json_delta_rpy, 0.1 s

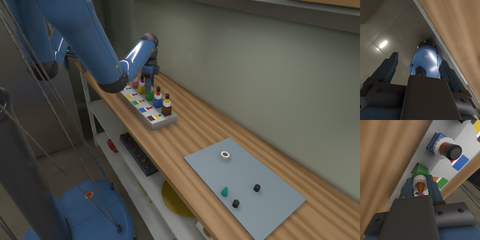R 477 76 109, 1 0 -100, -75 -66 0, 33. L 226 449 116, 3 4 -100, 66 -75 -1, 94. Base. Camera 10 -704 555, 55 61 -57, 78 -61 10

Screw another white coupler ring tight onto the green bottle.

{"right": {"rotation": {"roll": -0.1, "pitch": -0.1, "yaw": -11.8}, "grip": 0.29}}
